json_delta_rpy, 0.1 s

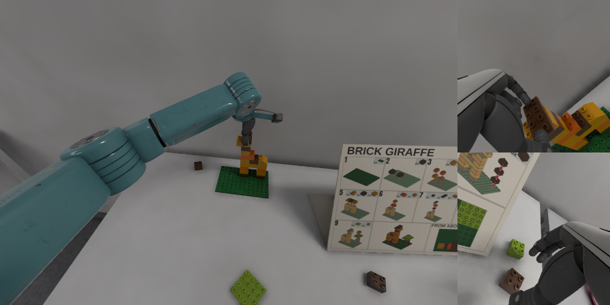R 323 -729 73, 0 0 -100, 87 -50 0, 62, tips 15 8 125, 22 85 126, 4 85 125. L 635 -40 188, 1 -1 -100, -99 12 -1, 30, tips 17 -18 108, 15 -80 109, 6 -45 62. Base. Head 2 42. Camera 158 3 549, 74 3 -67, 4 -100 0

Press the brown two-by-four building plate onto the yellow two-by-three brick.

{"left": {"position": {"x": -0.2, "y": 0.2, "z": -0.4}, "grip": 0.15}}
